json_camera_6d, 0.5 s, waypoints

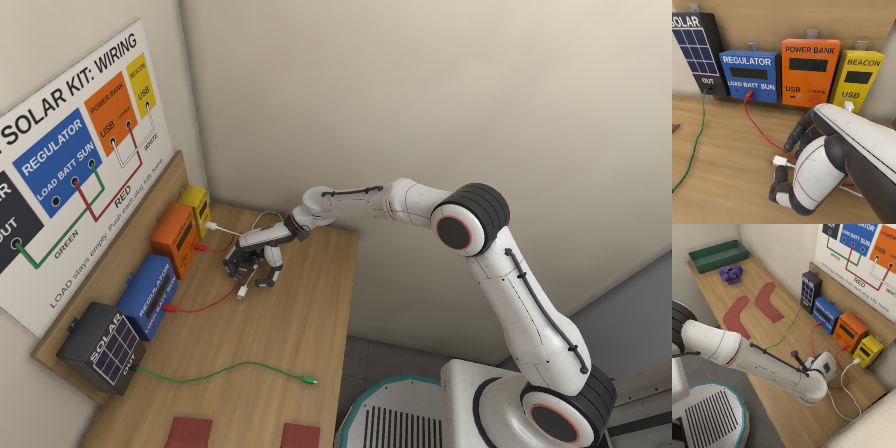R -235 162 946, -25 93 25, -96 -26 0, 14, tips 24 41 154, 24 92 157, 9 62 106, -14 57 94, -30 56 84. Camera 892, 16 -64 -75
{"arm": {"position": [-0.235, 0.162, 0.946], "rotation": [-0.069, 0.245, -0.967, -0.965, -0.264, 0.002], "gripper": 0.014, "thumb": [0.024, 0.041, 0.154], "index": [0.024, 0.092, 0.157], "middle": [0.009, 0.062, 0.106], "ring": [-0.014, 0.057, 0.094], "little": [-0.030, 0.056, 0.084]}}

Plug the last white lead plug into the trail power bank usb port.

{"arm": {"position": [-0.254, 0.186, 0.962], "rotation": [-0.071, 0.245, -0.967, -0.963, -0.269, 0.003], "gripper": 0.015, "thumb": [0.024, 0.041, 0.154], "index": [0.024, 0.092, 0.157], "middle": [0.009, 0.062, 0.106], "ring": [-0.014, 0.057, 0.093], "little": [-0.030, 0.055, 0.084]}}
